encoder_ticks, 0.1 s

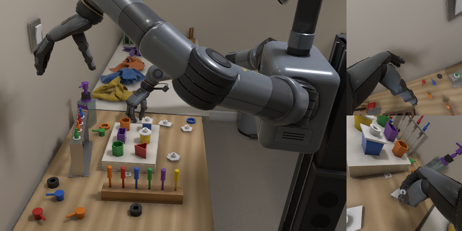R joints 23 63 -31 88 85 -50 -33, 593 -355 27, 0 0 -100, 72 69 0, 11, tips 17 32 123, 25 60 124, 6 57 124, -13 40 58. L joints 100 67 -66 78 -104 90 -129, 639 200 462, 0 0 -100, -94 -34 0, 96, tips 17 13 122, 29 -106 123, 6 -107 125, -18 -107 121. Torso joints 652. Base. Camera 278 961 764, 10 -88 -47, -99 -14 6
2308,2760,1696,3051,3017,1477,1668,11,17,32,123,25,60,124,6,57,124,-13,40,58,3187,2811,1298,2937,862,3077,581,96,17,13,122,29,-106,123,6,-107,125,-18,-107,121,652,0,0,2048

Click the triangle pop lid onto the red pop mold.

2303,2778,1707,3079,3013,1474,1708,0,18,49,118,24,53,122,6,49,121,-13,41,58,3187,2812,1298,2939,863,3077,581,96,17,13,122,29,-106,123,6,-107,125,-18,-107,121,652,0,0,2048
